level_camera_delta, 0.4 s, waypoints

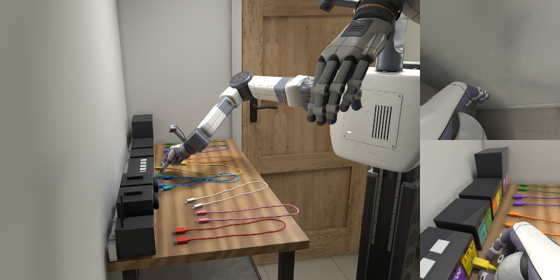R -207 514 1337, -65 75 -9, -14 -1 99, 9, tips 15 30 124, 15 64 125, 7 43 74, -10 40 66, -21 40 59. L 199 118 546, 0 100 0, 77 0 64, 96, tips 15 12 123, 21 -106 124, 4 -106 125, -13 -107 122, -28 -104 102. Base. Camera 551, -1 29 96, 100 2 0

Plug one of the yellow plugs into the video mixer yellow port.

R514501501497498514501t500500500i500501499m500500500r500500500l500499501 L500500500
